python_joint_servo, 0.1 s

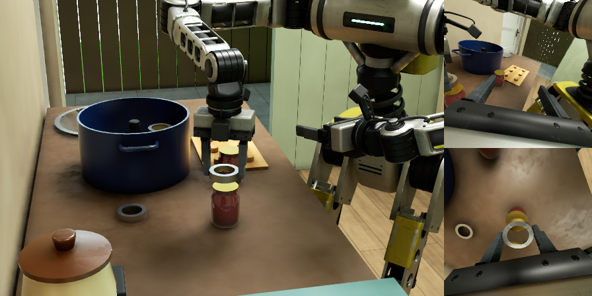R joints 92 29 -100 91 -89 81 -144, 471 -107 123, 0 0 -100, -44 90 0, 58. L joints 80 51 -107 114 -10 43 -108, 304 9 192, -34 -93 -17, -94 34 0, 88. Torso joints 417. Base. Camera 1369 592 637, -73 -57 -38, -62 79 0
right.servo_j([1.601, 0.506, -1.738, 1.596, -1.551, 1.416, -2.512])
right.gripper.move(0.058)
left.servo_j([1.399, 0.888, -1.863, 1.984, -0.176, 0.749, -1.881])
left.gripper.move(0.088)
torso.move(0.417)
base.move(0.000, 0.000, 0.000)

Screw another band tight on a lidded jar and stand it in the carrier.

right.servo_j([1.570, 0.533, -1.759, 1.643, -1.587, 1.383, -2.487])
right.gripper.move(0.050)
